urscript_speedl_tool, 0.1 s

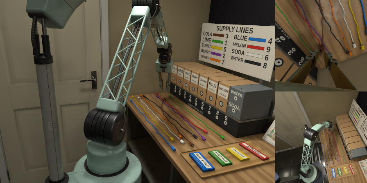R 228 519 1669, 10 95 29, -94 -1 34, 27. Base. Camera 638, 1 32 95, 100 -2 0

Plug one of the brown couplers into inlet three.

speedl(in_tool([-0.032, 0.006, 0.145, -0.05, -0.04, -0.15]), a=5)
rq_move(216)
set_base([0.000, 0.000, 0.00])
